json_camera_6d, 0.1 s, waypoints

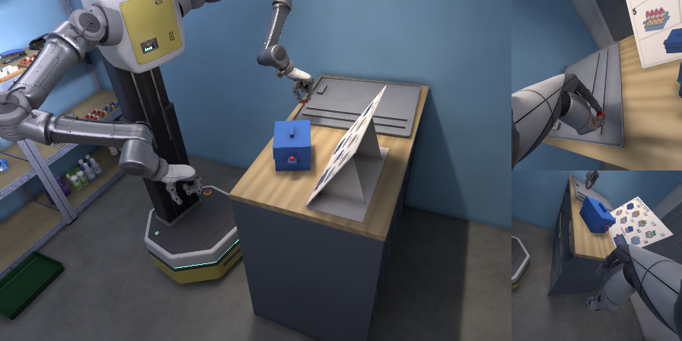R -208 78 1132, 10 78 62, 86 -39 34, 31, tips 13 18 134, 16 83 135, 7 47 80, -11 44 71. L 208 -306 1580, 11 78 62, -99 12 2, 1, tips 17 -38 133, 19 -62 135, 7 -48 67, -11 -46 60. Base. Camera 1700, -11 -78 -62
{"right": {"position": [-0.208, 0.078, 1.132], "rotation": [-0.507, -0.495, 0.706, 0.856, -0.387, 0.344], "gripper": 0.031, "thumb": [0.013, 0.018, 0.134], "index": [0.016, 0.083, 0.135], "middle": [0.007, 0.047, 0.080], "ring": [-0.011, 0.044, 0.071]}, "left": {"position": [0.208, -0.306, 1.580], "rotation": [0.058, 0.617, -0.785, -0.993, 0.119, 0.021], "gripper": 0.001, "thumb": [0.017, -0.038, 0.133], "index": [0.019, -0.062, 0.135], "middle": [0.007, -0.048, 0.067], "ring": [-0.011, -0.046, 0.060]}, "base": [0.000, 0.000, 0.000]}

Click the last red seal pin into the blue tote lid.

{"right": {"position": [-0.208, 0.078, 1.132], "rotation": [-0.512, -0.495, 0.702, 0.852, -0.393, 0.345], "gripper": 0.031, "thumb": [0.013, 0.018, 0.134], "index": [0.016, 0.083, 0.135], "middle": [0.007, 0.048, 0.079], "ring": [-0.011, 0.043, 0.070]}, "left": {"position": [0.166, -0.248, 1.487], "rotation": [-0.047, 0.629, -0.776, -0.993, 0.052, 0.103], "gripper": 0.000, "thumb": [0.020, -0.057, 0.126], "index": [0.021, -0.043, 0.127], "middle": [0.007, -0.048, 0.068], "ring": [-0.011, -0.046, 0.060]}, "base": [0.000, 0.000, 0.000]}
